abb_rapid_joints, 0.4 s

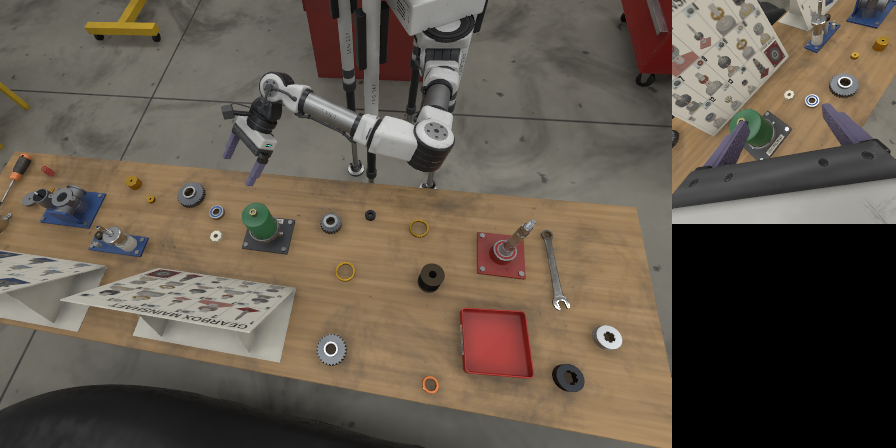R joints 26 99 76 108 122 80 -66, 371 -613 1012, 27 -71 -65, -94 -34 -1, 102. Torso joints 539. Base. Camera 943 -468 1715, -43 5 -90, 32 94 -10
MoveAbsJ [26.0,99.3,76.1,107.8,121.7,79.7,-66.0], vmax, fine, tool0;
g_MoveTo 101.6;
Set_torso [539.4];
Set_base [0.0,0.0,0.0];

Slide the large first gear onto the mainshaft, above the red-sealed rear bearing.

MoveAbsJ [37.2,96.0,80.9,96.5,125.1,70.5,-59.8], vmax, fine, tool0;
